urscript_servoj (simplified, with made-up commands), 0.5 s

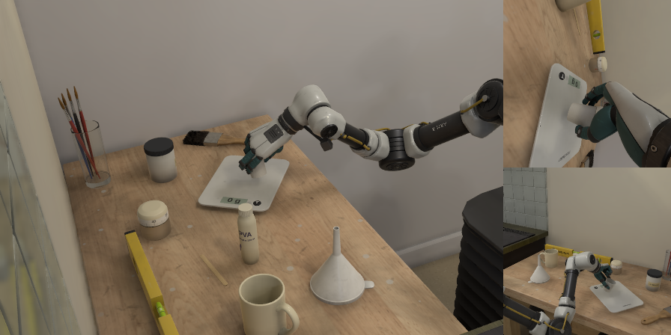R joints 32 44 110 25 -86 -23, 545 -485 84, 19 -57 -80, 95 32 0, 46, tips 15 15 124, 24 75 126, 6 77 125, -10 40 64, -21 39 58. Torso joints 251. Camera 1012 818 920, -28 -81 -52, -92 37 -8
servoj([0.5653, 0.7697, 1.9282, 0.4426, -1.5055, -0.3986])
rq_move(133)
set_thumb([0.015, 0.015, 0.124])
set_index([0.024, 0.075, 0.126])
set_middle([0.006, 0.077, 0.125])
set_ring([-0.010, 0.040, 0.064])
set_little([-0.021, 0.039, 0.058])
set_torso([0.251])

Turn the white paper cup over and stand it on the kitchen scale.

servoj([0.4508, 0.6852, 1.8628, 0.0560, -1.2612, -0.5022])
rq_move(141)
set_thumb([0.015, 0.017, 0.124])
set_index([0.024, 0.074, 0.126])
set_middle([0.006, 0.075, 0.125])
set_ring([-0.010, 0.040, 0.063])
